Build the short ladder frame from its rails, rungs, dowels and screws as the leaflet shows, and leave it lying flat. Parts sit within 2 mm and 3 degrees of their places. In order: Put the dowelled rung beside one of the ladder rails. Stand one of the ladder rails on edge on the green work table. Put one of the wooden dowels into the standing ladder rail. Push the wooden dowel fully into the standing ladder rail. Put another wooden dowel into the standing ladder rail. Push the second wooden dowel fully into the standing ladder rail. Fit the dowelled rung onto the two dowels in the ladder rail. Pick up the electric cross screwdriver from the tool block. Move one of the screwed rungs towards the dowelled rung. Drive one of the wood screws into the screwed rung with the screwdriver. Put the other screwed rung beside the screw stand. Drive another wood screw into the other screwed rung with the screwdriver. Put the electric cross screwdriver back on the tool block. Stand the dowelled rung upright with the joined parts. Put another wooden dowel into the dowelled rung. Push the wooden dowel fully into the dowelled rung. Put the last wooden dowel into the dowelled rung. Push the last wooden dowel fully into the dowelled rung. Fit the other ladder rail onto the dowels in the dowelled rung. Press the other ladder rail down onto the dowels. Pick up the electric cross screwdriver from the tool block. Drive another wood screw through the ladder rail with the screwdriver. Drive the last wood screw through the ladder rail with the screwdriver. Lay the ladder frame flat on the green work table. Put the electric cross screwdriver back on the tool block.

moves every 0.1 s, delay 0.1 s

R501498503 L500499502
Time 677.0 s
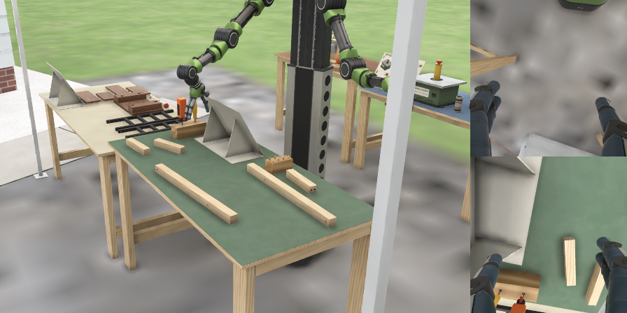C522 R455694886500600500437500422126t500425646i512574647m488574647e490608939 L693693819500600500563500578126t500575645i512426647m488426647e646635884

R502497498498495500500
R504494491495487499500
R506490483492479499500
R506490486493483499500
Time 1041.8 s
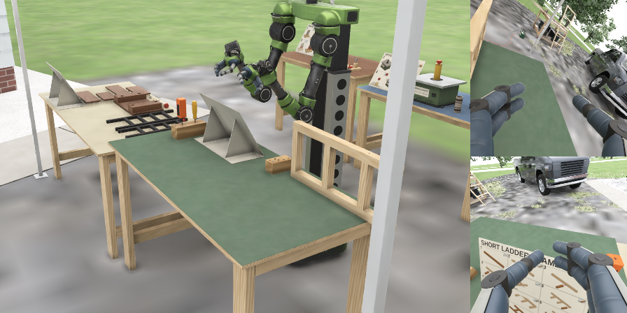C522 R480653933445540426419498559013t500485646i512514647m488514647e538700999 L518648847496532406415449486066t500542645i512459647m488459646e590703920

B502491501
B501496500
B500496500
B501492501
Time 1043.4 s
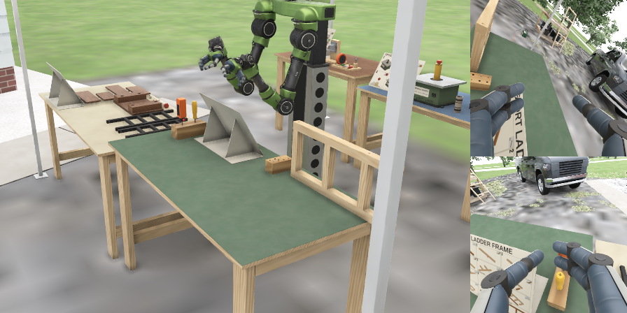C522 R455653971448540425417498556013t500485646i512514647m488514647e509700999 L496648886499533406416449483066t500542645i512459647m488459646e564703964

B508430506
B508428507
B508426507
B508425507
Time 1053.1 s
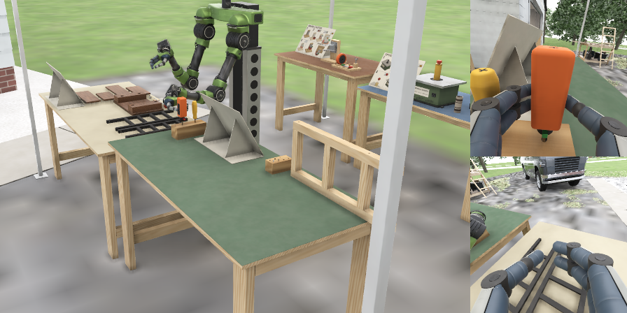C522 R370678999456540420412498548013t500485646i512514647m488514647e418725999 L426705947557514419418500442035t500526644i512474647m488474646e468716999

L501466501
L501466501
L500467501
L501470502
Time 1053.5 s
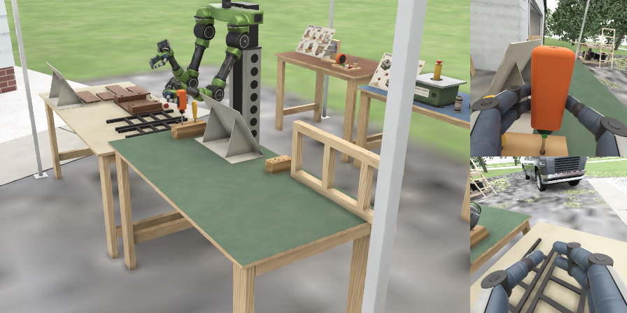C522 R370677999456540420412498548013t500485646i512514647m488514647e418725999 L426694947557514419418500443035t500526644i512474647m488474646e467715999

L500480502
L501489502
hold
hold
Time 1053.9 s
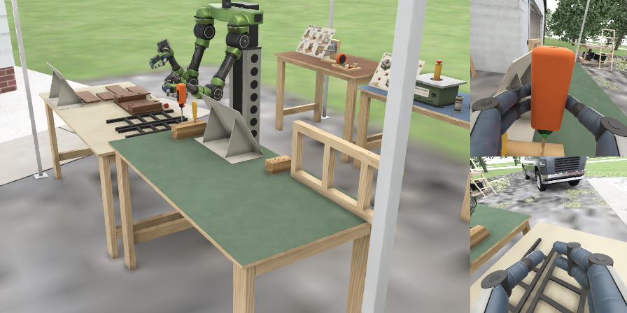C522 R370677999456540420412498548013t500485646i512514647m488514647e418725999 L426688947557514419418500443035t500526644i512474647m488474646e465714999

hold
L493490509501500499500
L485480518502500499500
L474468530504499498500
L469462538505499498500t500466484i500531487m500530488
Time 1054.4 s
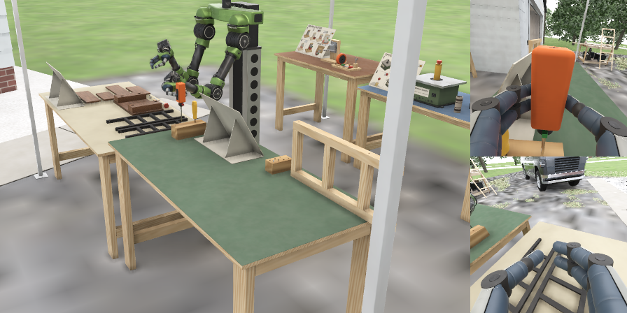C522 R370677999456540420412498548013t500485646i512514647m488514647e418725999 L423684950557515419418501443035t500526644i512474647m488474646e462712999

L466459545505499498500
L467459548505500498500
L468460551505500498500
R501499503499500500500 L470460552504501499500
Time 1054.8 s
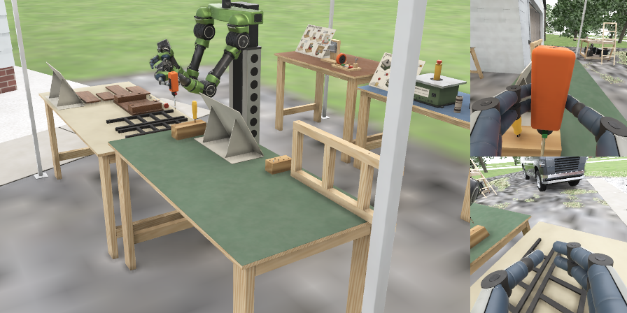C522 R370678999456540420412498548013t500485646i512514647m488514647e418725999 L411671965558518421419507442035t500526644i512474647m488474646e451706999

R498497513496503498500 L471461554504502500500
R493494525492506495500 L473462556503503501500
R487490540487510492500 L475463557503503501500
R482486551483511489500 L477464559502504502500
